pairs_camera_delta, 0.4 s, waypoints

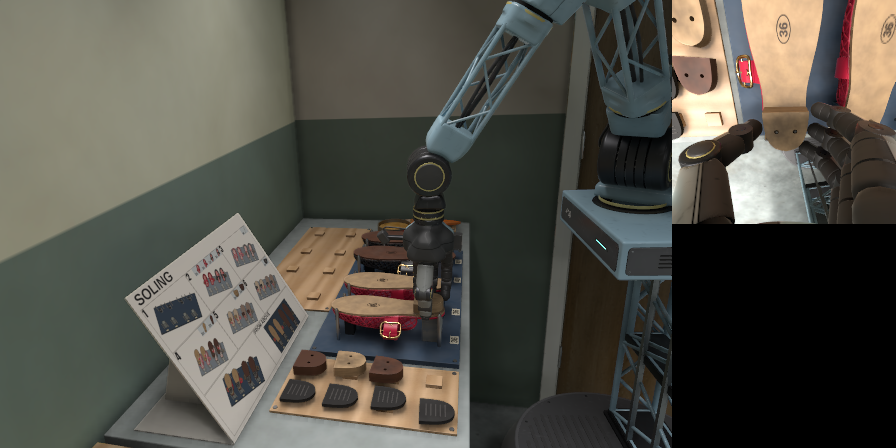R 193 155 1049, 7 92 38, 30 -38 87, 62, tips 0 -42 176, 30 43 178, 0 43 178, -30 34 176. Camera 604, -6 -94 -33

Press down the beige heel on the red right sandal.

position x=+0 y=-1 z=+0 rotation rx=-0.6 ry=-0.3 rz=-0.1 grip=+3 thumb thumb_x=+0 thumb_y=-3 thumb_z=+0 index index_x=+0 index_y=-1 index_z=+0 middle middle_x=+0 middle_y=+0 middle_z=+0 ring ring_x=+0 ring_y=+8 ring_z=+1
